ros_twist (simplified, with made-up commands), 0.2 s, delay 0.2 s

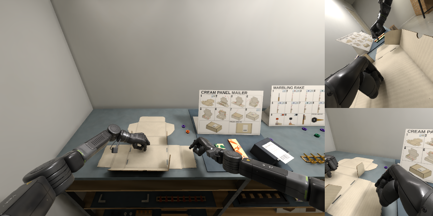R 519 -162 67, 26 60 -76, 95 -3 31, 0, tips 21 44 80, 17 48 125, 6 44 74, -10 40 66, -22 39 60. L 550 101 15, 4 -34 -94, -11 93 -34, 0, tips 21 -44 80, 18 -41 122, 6 -44 74, -10 -40 66, -22 -39 60. Base. Head 0 35. Camera 78 -2 650, 82 0 -57, 0 -100 0

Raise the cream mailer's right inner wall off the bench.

right_twist: {linear: {x: 0.001, y: -0.063, z: -0.003}, angular: {x: -0.65, y: -0.01, z: 0.00}}
right_gripper: {position: 0.000}
right_thumb: {thumb_x: 0.000, thumb_y: 0.000, thumb_z: 0.000}
right_index: {index_x: 0.000, index_y: 0.000, index_z: 0.000}
right_middle: {middle_x: 0.000, middle_y: 0.000, middle_z: 0.000}
right_ring: {ring_x: 0.000, ring_y: 0.000, ring_z: 0.000}
right_little: {little_x: 0.000, little_y: 0.000, little_z: 0.000}
left_twist: {linear: {x: 0.000, y: 0.000, z: 0.000}, angular: {x: 0.00, y: 0.00, z: 0.00}}
left_gripper: {position: 0.000}
left_thumb: {thumb_x: 0.000, thumb_y: 0.000, thumb_z: 0.000}
left_index: {index_x: 0.000, index_y: 0.000, index_z: 0.000}
left_middle: {middle_x: 0.000, middle_y: 0.000, middle_z: 0.000}
left_ring: {ring_x: 0.000, ring_y: 0.000, ring_z: 0.000}
left_little: {little_x: 0.000, little_y: 0.000, little_z: 0.000}
cmd_vel: {linear: {x: 0.000, y: 0.000}, angular: {z: 0.00}}
head: {pan: 0.00, tilt: 0.00}
